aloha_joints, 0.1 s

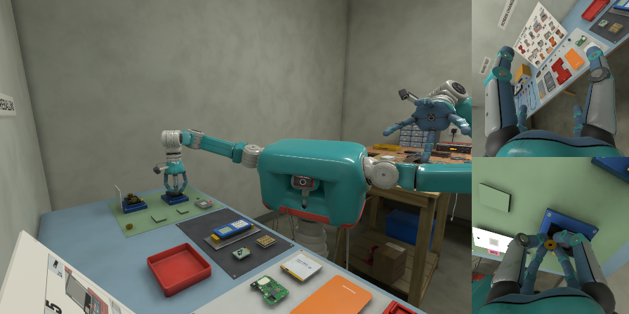R joints 89 95 -64 107 107 -96 166, 437 -419 51, -1 0 -100, -66 -75 0, 17, tips 0 -14 123, 15 0 123, 0 16 123, -16 0 123. L joints 23 93 64 132 -78 90 -53, 334 353 310, 89 -23 -38, -29 -95 -9, 126, tips 0 73 123, 73 0 123, 0 -73 123, -73 0 123. Torso joints 218. Base. Camera 1026 318 370, -79 -58 -20, -59 81 -2
[0.395, 1.619, 1.119, 2.306, -1.362, 1.568, -0.932, 1.00, 0.000, 0.073, 0.123, 0.073, 0.000, 0.123, 0.000, -0.073, 0.123, -0.073, 0.000, 0.123, 1.554, 1.656, -1.122, 1.868, 1.867, -1.680, 2.902, 0.14, 0.000, -0.014, 0.123, 0.015, 0.000, 0.123, 0.000, 0.016, 0.123, -0.016, 0.000, 0.123, 0.218, 0.000, 0.000, 0.000]

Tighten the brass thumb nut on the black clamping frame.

[0.395, 1.619, 1.119, 2.306, -1.363, 1.568, -0.932, 1.00, 0.000, 0.073, 0.123, 0.073, 0.000, 0.123, 0.000, -0.073, 0.123, -0.073, 0.000, 0.123, 1.536, 1.650, -1.100, 1.866, 1.862, -1.687, 2.634, 0.19, 0.000, -0.018, 0.122, 0.019, 0.000, 0.122, 0.000, 0.020, 0.122, -0.019, 0.000, 0.122, 0.218, 0.000, 0.000, -0.001]
